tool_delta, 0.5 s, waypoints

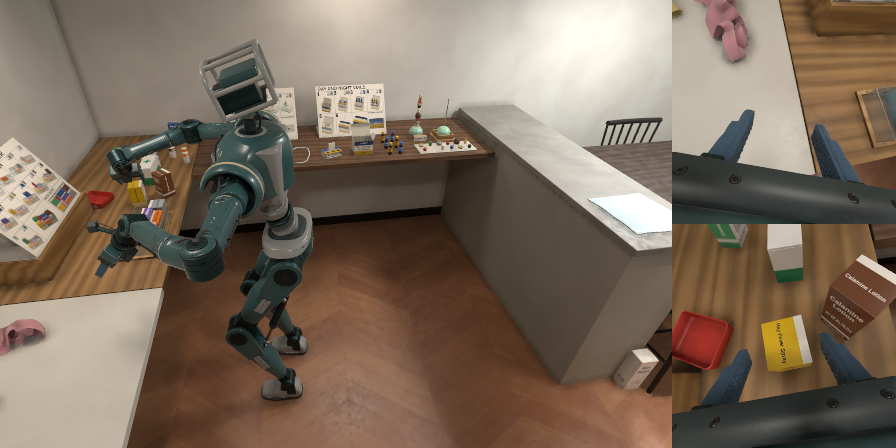R -872 847 1505, -20 77 60, 95 1 32, 78. L -665 783 886, -63 77 11, 18 0 98, 66. Base. Camera 1776, 0 58 81, 100 -1 0

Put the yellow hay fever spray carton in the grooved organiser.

R493501515501499499500
